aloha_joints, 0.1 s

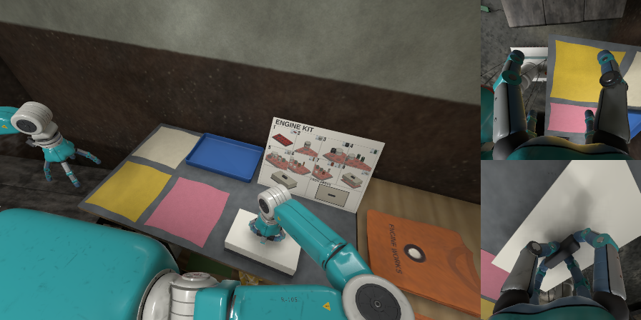R joints 32 106 -33 133 -81 75 53, 310 -410 87, 2 0 -100, -98 17 -2, 10, tips 0 -11 123, 34 0 123, 0 12 123, -33 0 122. L joints 99 83 -72 129 -66 90 113, 343 268 203, 0 0 -100, 71 70 0, 126, tips 0 73 123, 73 0 123, 0 -73 123, -73 0 123. Torso joints 361. Base. Camera -24 -373 782, 68 12 -72, 20 -98 3
[1.728, 1.446, -1.252, 2.257, -1.161, 1.574, 1.975, 1.00, 0.000, 0.073, 0.123, 0.073, 0.000, 0.123, 0.000, -0.073, 0.123, -0.073, 0.000, 0.123, 0.567, 1.853, -0.575, 2.325, -1.420, 1.312, 0.928, 0.08, 0.000, -0.011, 0.123, 0.034, 0.000, 0.123, 0.000, 0.012, 0.123, -0.033, 0.000, 0.122, 0.361, 0.000, 0.000, 0.000]

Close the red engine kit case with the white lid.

[1.728, 1.447, -1.252, 2.257, -1.161, 1.574, 1.974, 1.00, 0.000, 0.073, 0.123, 0.073, 0.000, 0.123, 0.000, -0.073, 0.123, -0.073, 0.000, 0.123, 0.568, 1.851, -0.574, 2.323, -1.420, 1.316, 0.927, 0.00, 0.000, 0.010, 0.110, 0.002, -0.005, 0.108, 0.000, -0.015, 0.103, -0.002, -0.005, 0.108, 0.361, 0.000, 0.000, 0.000]
